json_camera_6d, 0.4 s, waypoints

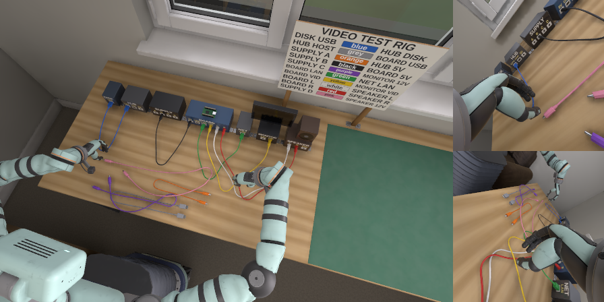R 65 122 952, 3 32 95, -97 -22 10, 20, tips 13 23 104, 20 56 105, 6 56 106. L -502 11 1046, 1 37 93, -25 90 -36, 20, tips 13 -23 104, 20 -55 105, 5 -56 105. Base. Camera 1792, -1 -38 -93
{"right": {"position": [0.065, 0.122, 0.952], "rotation": [-0.246, 0.920, -0.305, -0.969, -0.224, 0.104], "gripper": 0.020, "thumb": [0.013, 0.023, 0.104], "index": [0.020, 0.056, 0.105], "middle": [0.006, 0.056, 0.106]}, "left": {"position": [-0.502, 0.011, 1.046], "rotation": [0.968, 0.229, -0.100, -0.250, 0.900, -0.358], "gripper": 0.020, "thumb": [0.013, -0.023, 0.104], "index": [0.020, -0.055, 0.105], "middle": [0.005, -0.056, 0.105]}, "base": [0.000, 0.000, 0.000]}

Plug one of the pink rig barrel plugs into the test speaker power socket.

{"right": {"position": [0.065, 0.122, 0.952], "rotation": [-0.246, 0.920, -0.305, -0.969, -0.224, 0.105], "gripper": 0.020, "thumb": [0.013, 0.023, 0.104], "index": [0.020, 0.056, 0.105], "middle": [0.006, 0.056, 0.105]}, "left": {"position": [-0.495, 0.043, 1.091], "rotation": [0.972, 0.212, -0.101, -0.235, 0.901, -0.364], "gripper": 0.020, "thumb": [0.013, -0.023, 0.104], "index": [0.020, -0.055, 0.105], "middle": [0.005, -0.056, 0.105]}, "base": [0.000, 0.000, 0.000]}
